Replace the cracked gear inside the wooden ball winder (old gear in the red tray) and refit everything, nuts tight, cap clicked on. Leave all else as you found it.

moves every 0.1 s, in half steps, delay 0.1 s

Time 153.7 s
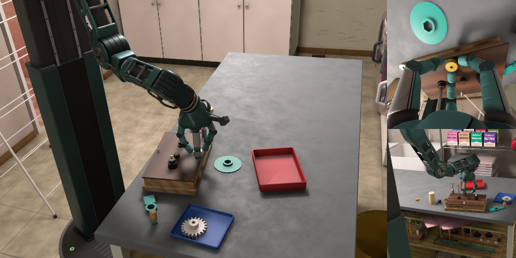C532 R491671496500600501414501448032t500475652i521512652m479512652e432606537

R500500500499498501500t500504500i496498500m504498500
R500500500499496501500t500504500
R500500500500484500500t500504500i496498500m504498500
R500500500500466500500t500501500i499499500m502499500
R500500500500436500500t500504498i495497497m505497497
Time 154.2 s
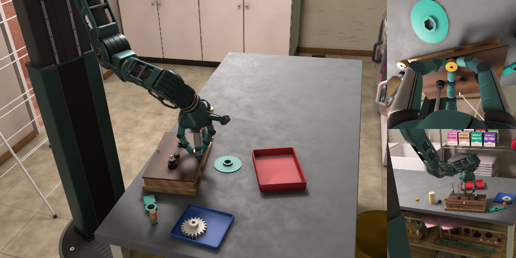C532 R490671496500600500419500441024t500480652i518510653m482510653e433606536

R500502500500408500500t500506497i492495496m508495496
R500502500500394500500t500507497i491495496m509495496
R500500500500392500500t500507497i490494495m509495495
R500500500501392501500t500508497i489494495m510494495
R501500501501392501500t500509496i488493494m511493494
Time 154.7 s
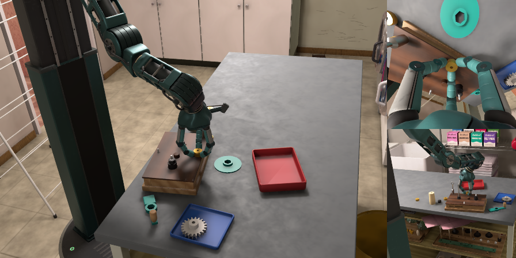C532 R490671496500600499491499400021t500481652i517510652m484509651e444597526

R501498501500392500500
R501498501500392500500
R501500501500392500500
R501500501500392500500
R501498501500392500500
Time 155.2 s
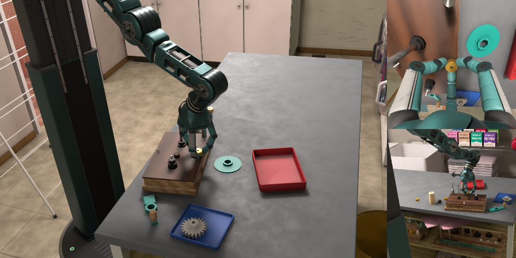C532 R491671496501600500578500438021t500481651i516509652m484509651e458584522

R500500503500392500500
R500500503500392500500
R500500503497392500500
R499500501499390499500
R499500501499390499500
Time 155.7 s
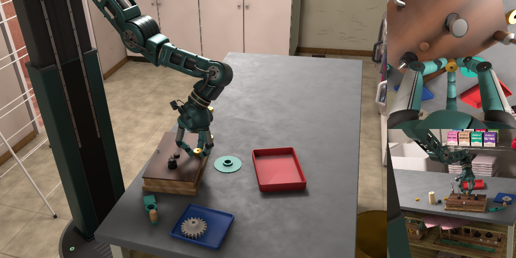C532 R491671496500600500595500531021t500481651i516509651m484509651e455594534

R499500501499392499500
R499500501499392499500
R499500501499390499500
R499500501500390497500
R499500501500392497500
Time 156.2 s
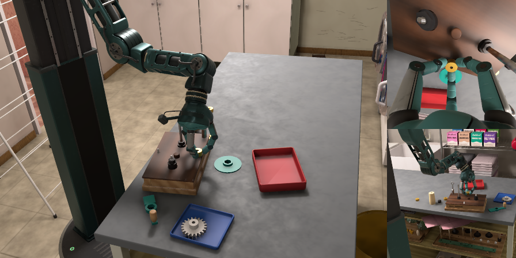C532 R491671496499600500526500597021t500481651i516509651m484509651e441606546

R500500500500392497500
R500500500500394497500
R500500500500400497500
R500496500500434497500
R500492500500474497500
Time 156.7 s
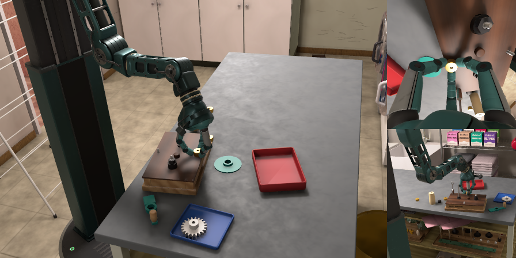C532 R490671496498600500438499579021t500481652i516509651m484509651e428611550

R500492500
hold
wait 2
Ri489493494m511492494
Ri489493494m511492494
R503498500i489493494m511492494
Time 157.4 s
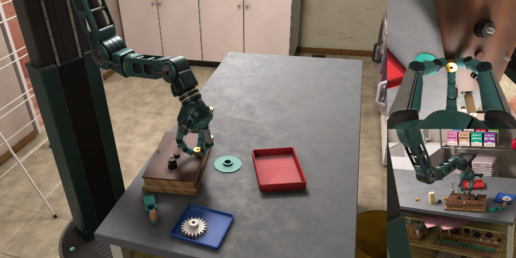C532 R490670496499600500434500575021t500481651i516509651m484509651e427611550

Ri489493494m511492494
Ri489493494m511492494
Ri489493494m511492494
Ri489493494m511492494
R500498500i489493494m510492494
R500484500i489493494m510492494
R499470496i489493494m510492494
R487464471500512500500i489493494m510492494
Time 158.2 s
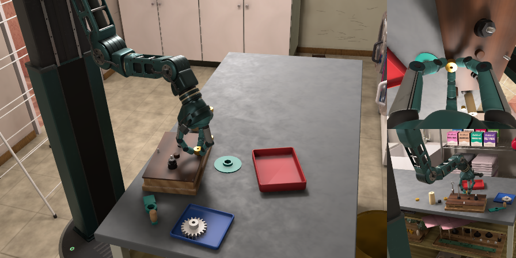C532 R491669496500600500434500575021t500481651i516509651m484509651e427611550

R471466441500526500500t500509496m510492495
R459482416500534500500m510492495
R454500400500536500500m510492495
R453514396500538500500i490493494m510492494
R453522399500538500500i490493494m510492494
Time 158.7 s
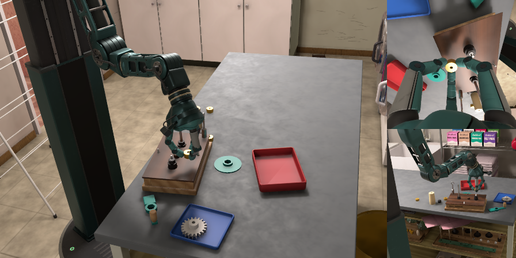C532 R483663480500600500453500588021t500481651i516509651m484509652e429609543

R456538408499538501500i490493494m510491494
R460554420499536501500i490493495m510492495
R473566447499532501500i490493495m510492495
R487568471499526501500i490493495m510492495
R496558490497516500500i489493494m510491494
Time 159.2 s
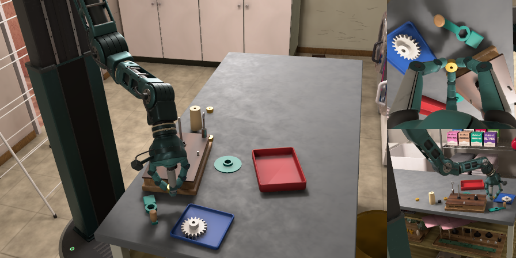C532 R472675458500600501484499599021t500481651i516509651m484509652e433602528

R500542500i489493495m510491494
R500524503i489493495m510491494
Ri490493495m510491495
Ri489493494m510491494
R500500500i489493494m510491494
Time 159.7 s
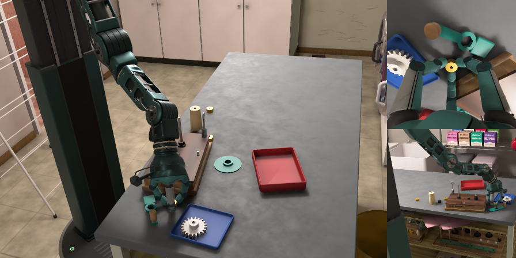C532 R472684456500600500491500600021t500481651i516509652m484509652e437598523

Ri489493494m510491494
Rt500507497i491494496m508493496
Rt500503499i497498499m503497499
Rt500499500i501500500m499500500
hold
Rt500498500i501501500m499501500
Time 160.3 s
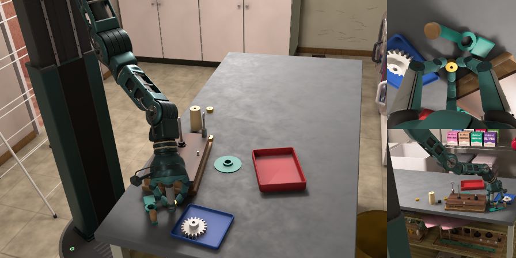C532 R472684456500600500491500600024t500480652i518510652m483510652e437598523

Rt500498500i502501500m498501500
Rt500495500i505503500m495503500
Rt500492500i508504500m492505500
Rt500493500
Rt500495500
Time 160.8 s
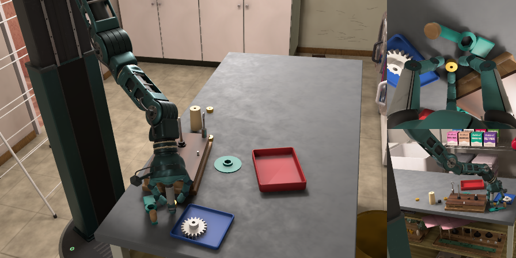C532 R472684456500600500491500600038t500473652i523513652m477514652e437598523

Ri502501500
hold
hold
R500498500
R500496500
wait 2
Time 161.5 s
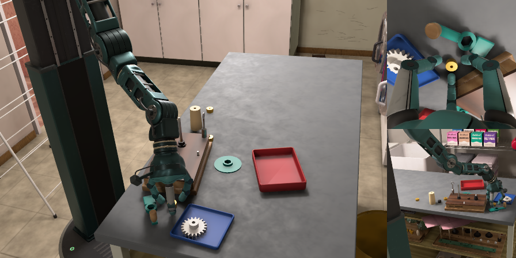C532 R472684456500600500491500600044t500469652i526515652m474515652e437598523

hold
R500482500t500504500i496498500m504498500
R501462501
R506436511i496498500m504498500
R509420528t500504500i497498500m504498500
R519418552500498500500t500501500m502499499
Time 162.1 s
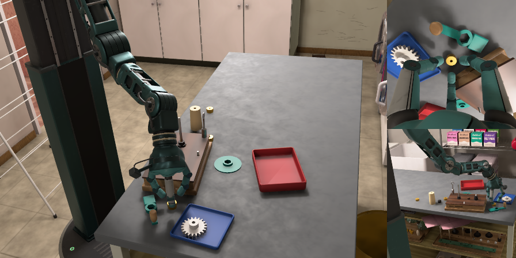C532 R472676457500600500491500600037t500473652i523513652m477513652e434601527

R528428574t500504499i494496498m506496498
R534440591503498500500t500499500i500500501m500500501
R537452597503498500500t500503499i496498498m504498499
R537460600501498501500t500500501i502501501m498501501
R539462601501498501500t500501500i497498499m503498499
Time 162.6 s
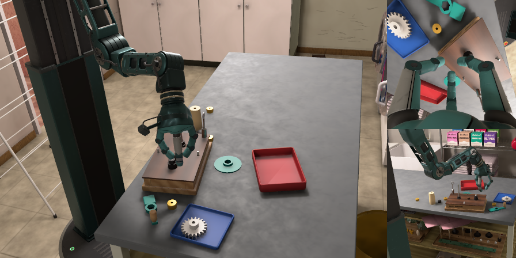C532 R479658476500600500489500599029t500476651i519511652m481511652e431608541

R539462601t500505498i493496497m507496497
R539460601500498500500t500500501i502501501m498501501
R537462600t500499501
R537466597503498500500
R533476587503498500500
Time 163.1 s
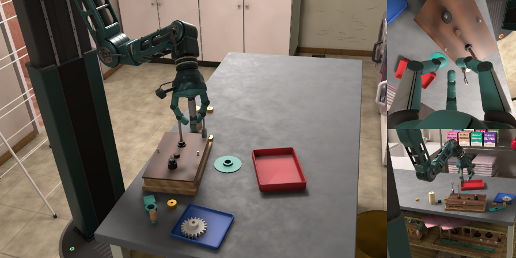C532 R489648503500600499488501599026t500477652i518510652m482510652e432610552

R528488574
R521504553
R513516532
R506516514
R501506504
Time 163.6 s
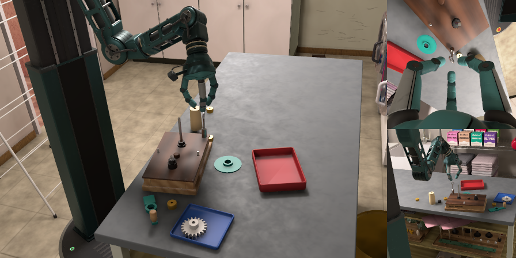C532 R495646520500600500487500599030t500477652i520512653m480512653e434611557

hold
R500500500
R500504500
R500516500
R500532500
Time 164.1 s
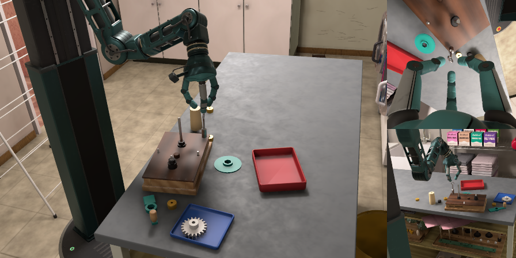C532 R496647521500600500487500599030t500477652i520512653m480512653e434611557

R500550500
R500562500
R500562500
R500556500
R500546500
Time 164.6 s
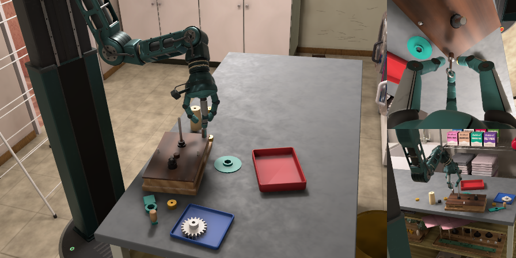C532 R496661521500600500487500599030t500477652i520512653m480512653e431611558

R500536500
R500526500
R500518500
R500510500
hold
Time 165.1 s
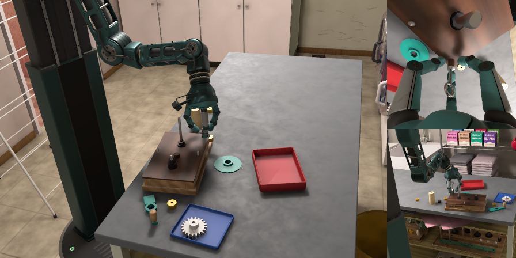C532 R496669521500600500487500599030t500477652i520512653m480512653e430612558

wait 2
Rt500504500i495497500m505497500
hold
Rt500504500i495497500m505497500
Rt500504500i495497500m505497500
Rt500504500i495497500m505497500
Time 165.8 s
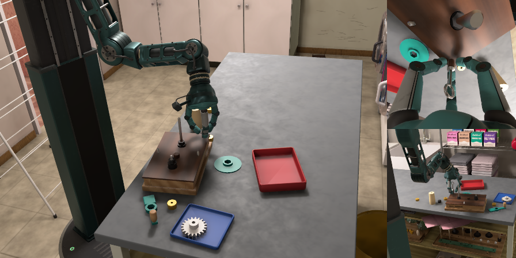C532 R496670521500600500487500599021t500481652i516509653m484509653e430612558

Rt500504501i495497500m505497500
Rt500504500i495497499m505497499
Rt500503498i495497497m505497497
Rt500510494i486492491m514492491
Rt500517490i478487484m522487484
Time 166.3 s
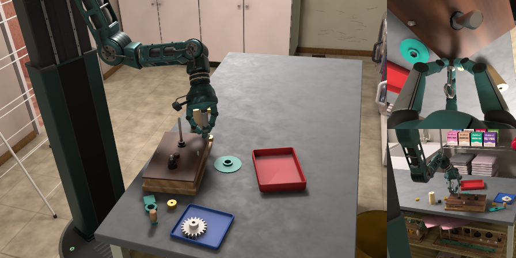C532 R496669521500600500487500599012t500484653i512507653m488507653e430612558

Rt500518490i477486483m524486483
Rt500512493i483490489m517490489
R500496500t500512494i484491490
R500494500
R501492499
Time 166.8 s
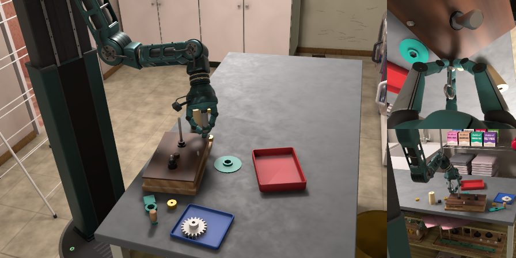C532 R496670521500600500487500599010t500485652i511506652m489506652e430612558

Rt500514493i482489488m519489488
Rt500516491i480488486m521488485
Rt500518490i477487484m523486484
hold
R497496500500500497500
R494496500497500492500
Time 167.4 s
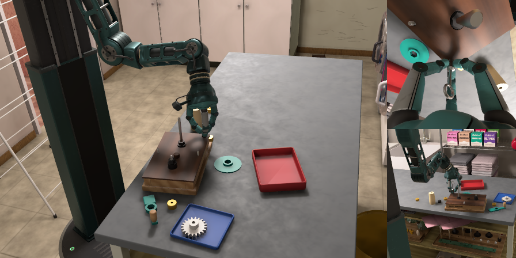C532 R496669521500600500487500599010t500486652i511506652m489506652e430612558

hold
R500496500500498503500
R506494497503498511500
R508494497503500514500
R504492499
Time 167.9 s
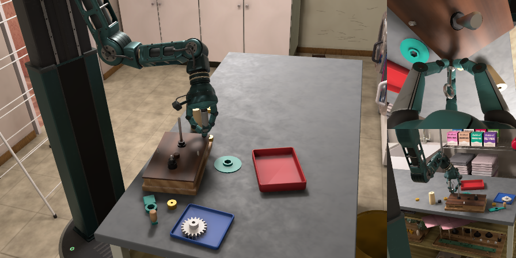C532 R496669521499600501486499599010t500485652i511506652m489506652e430612558

R499490501500500497500
R496490501497500492500
hold
R497494500
hold
